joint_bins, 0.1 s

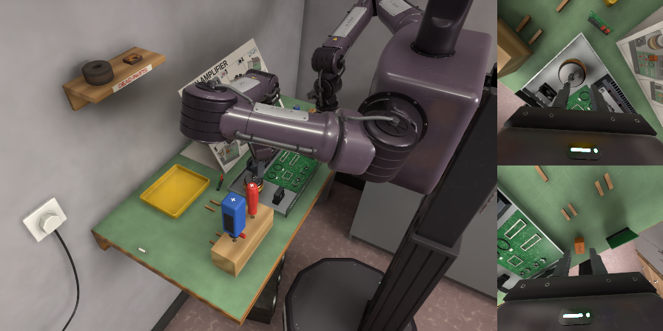R joints 100 51 -122 136 -65 -4 21, 272 -163 51, -13 8 -99, -50 -86 0, 36. L joints 100 25 -112 112 -70 2 41, 397 68 72, 0 0 -100, 71 -70 0, 38. Torso joints 773. Base. Camera 33 731 804, 37 -62 -69, -86 -51 -1

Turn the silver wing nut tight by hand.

128 128 128 128 128 128 128 82 127 133 128 128 127 127 136 89 128 128 128 128
